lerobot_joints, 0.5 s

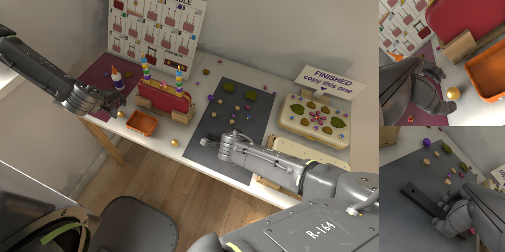R joints 73 51 -123 102 12 -44 102, 483 -244 13, 0 0 -100, 100 -1 0, 20, tips 14 28 102, 19 60 104, 5 60 104, -8 34 52, -17 33 47. L joints 77 41 -127 117 16 -69 119, 426 166 41, -1 0 -100, -99 -17 1, 45, tips 13 -11 104, 20 -68 105, 6 -68 105, -8 -34 55, -18 -33 50. Torso joints 787. Base. Camera 149 -220 644, 47 17 -87, 41 -91 4
{"right_j1.pos": 73.0, "right_j2.pos": 51.4, "right_j3.pos": -122.9, "right_j4.pos": 102.3, "right_j5.pos": 12.0, "right_j6.pos": -44.0, "right_j7.pos": 101.5, "right_grip.pos": 25, "right_thumb_x.pos": 13.5, "right_thumb_y.pos": 27.7, "right_thumb_z.pos": 101.9, "right_index_x.pos": 19.0, "right_index_y.pos": 59.8, "right_index_z.pos": 104.3, "right_middle_x.pos": 4.8, "right_middle_y.pos": 60.3, "right_middle_z.pos": 103.5, "right_ring_x.pos": -8.4, "right_ring_y.pos": 33.7, "right_ring_z.pos": 52.1, "right_little_x.pos": -17.3, "right_little_y.pos": 32.9, "right_little_z.pos": 47.1, "left_j1.pos": 76.7, "left_j2.pos": 41.4, "left_j3.pos": -127.3, "left_j4.pos": 117.4, "left_j5.pos": 15.8, "left_j6.pos": -69.2, "left_j7.pos": 118.6, "left_grip.pos": 56, "left_thumb_x.pos": 12.7, "left_thumb_y.pos": -10.5, "left_thumb_z.pos": 104.3, "left_index_x.pos": 19.9, "left_index_y.pos": -68.4, "left_index_z.pos": 104.9, "left_middle_x.pos": 5.6, "left_middle_y.pos": -68.2, "left_middle_z.pos": 105.3, "left_ring_x.pos": -8.4, "left_ring_y.pos": -33.7, "left_ring_z.pos": 55.3, "left_little_x.pos": -17.9, "left_little_y.pos": -32.9, "left_little_z.pos": 49.9, "t1.pos": 787.5, "forward.pos": 0.0, "left.pos": 0.0, "turn_left.pos": 0.0}

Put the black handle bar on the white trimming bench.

{"right_j1.pos": 77.8, "right_j2.pos": 53.1, "right_j3.pos": -125.1, "right_j4.pos": 106.5, "right_j5.pos": 15.0, "right_j6.pos": -45.5, "right_j7.pos": 100.0, "right_grip.pos": 64, "right_thumb_x.pos": 12.5, "right_thumb_y.pos": 6.2, "right_thumb_z.pos": 104.1, "right_index_x.pos": 20.3, "right_index_y.pos": 71.6, "right_index_z.pos": 105.2, "right_middle_x.pos": 5.3, "right_middle_y.pos": 69.1, "right_middle_z.pos": 105.1, "right_ring_x.pos": -8.4, "right_ring_y.pos": 33.7, "right_ring_z.pos": 55.6, "right_little_x.pos": -17.5, "right_little_y.pos": 32.8, "right_little_z.pos": 50.0, "left_j1.pos": 76.8, "left_j2.pos": 41.5, "left_j3.pos": -127.3, "left_j4.pos": 117.7, "left_j5.pos": 15.8, "left_j6.pos": -69.3, "left_j7.pos": 118.6, "left_grip.pos": 56, "left_thumb_x.pos": 12.7, "left_thumb_y.pos": -10.1, "left_thumb_z.pos": 104.4, "left_index_x.pos": 19.7, "left_index_y.pos": -68.9, "left_index_z.pos": 104.9, "left_middle_x.pos": 5.2, "left_middle_y.pos": -68.7, "left_middle_z.pos": 104.6, "left_ring_x.pos": -8.4, "left_ring_y.pos": -33.6, "left_ring_z.pos": 55.3, "left_little_x.pos": -17.8, "left_little_y.pos": -33.0, "left_little_z.pos": 49.7, "t1.pos": 786.8, "forward.pos": 0.1, "left.pos": 0.0, "turn_left.pos": 0.0}
